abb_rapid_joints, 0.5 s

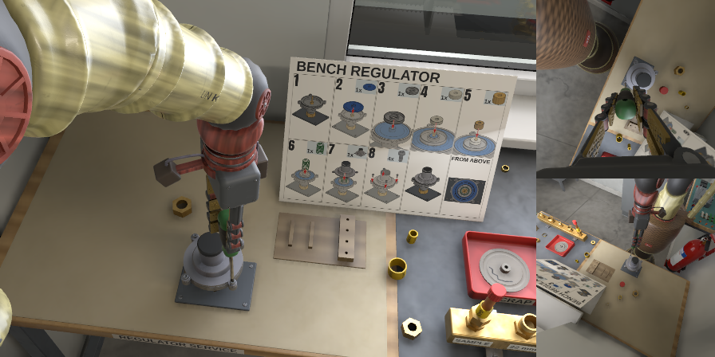R joints 17 -11 32 117 5 44 45, 400 -94 256, -1 6 -100, 91 42 1, 30. Torso joints 249. Camera -37 -179 950, 61 4 -79, 7 -100 1
MoveAbsJ [16.7,-10.5,31.7,116.7,4.5,43.8,44.8], vmax, fine, tool0;
g_MoveTo 30.4;
Set_torso [249.5];

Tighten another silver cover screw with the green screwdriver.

MoveAbsJ [16.7,-12.3,31.3,119.7,4.7,39.2,114.5], vmax, fine, tool0;
g_MoveTo 21.3;
